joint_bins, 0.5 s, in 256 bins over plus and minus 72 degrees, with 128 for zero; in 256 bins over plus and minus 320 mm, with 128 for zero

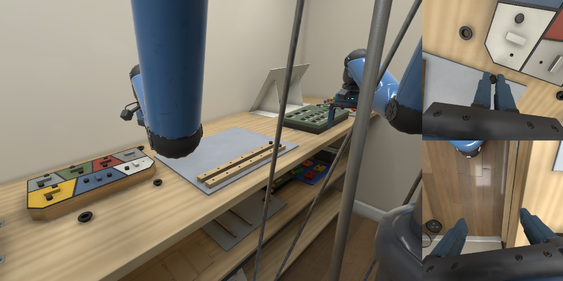R joints 20 9 103 0 -112 28, 456 -353 88, 0 0 -100, 74 67 0, 94. L joints 15 12 99 1 -111 -65, 487 322 90, 0 -1 -100, 77 64 -1, 13. Torso joints 778. Base. Camera -189 230 364, 92 -13 -38, -16 -98 -6

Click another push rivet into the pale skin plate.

128 128 128 128 128 128 255 138 131 122 128 131 118 1 128 128 128 128
